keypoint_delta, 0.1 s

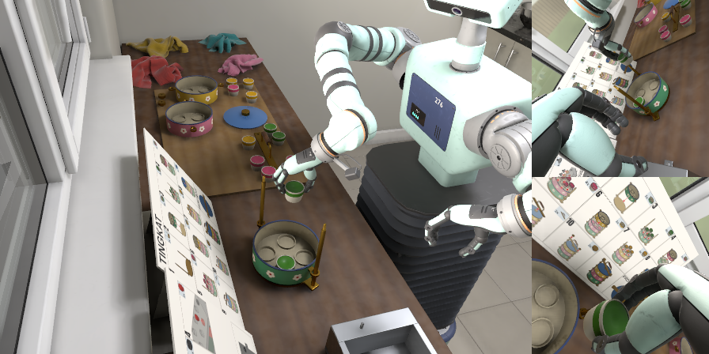R 94 596 711, -1 98 18, -100 0 -4, 38, tips 13 12 104, 18 62 105, 4 62 105. L 346 522 489, -8 100 5, 86 9 -50, 38, tips 13 -14 104, 18 -65 105, 4 -65 105. Base. Camera 796, 3 62 78, 100 -5 0

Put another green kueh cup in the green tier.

R499553502486499498515500499t500512498i500493499m499495499 L500500501503500497495499502t500500500i500500500m500500500 B500500500
